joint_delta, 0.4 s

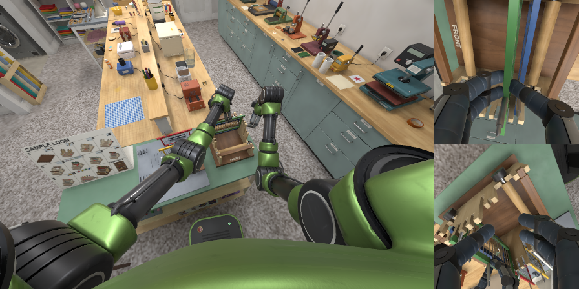R joints 12 22 106 3 -94 -165, 593 -295 264, -7 22 -97, -92 36 15, 30, tips 0 -24 146, 12 23 147, -12 23 147. L joints -33 51 46 -15 -67 -134, 680 -176 220, -11 -18 -98, 98 11 -13, 1, tips 0 10 144, 12 -9 146, -12 -9 146. Torso joints 768. Base. Camera 103 -14 899, 51 -9 -85, -17 -99 0

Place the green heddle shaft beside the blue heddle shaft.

R500500500500500500499t500500500i500500500m500500500 L501500494500505501499t500472483i500525486m500526486 B500500500
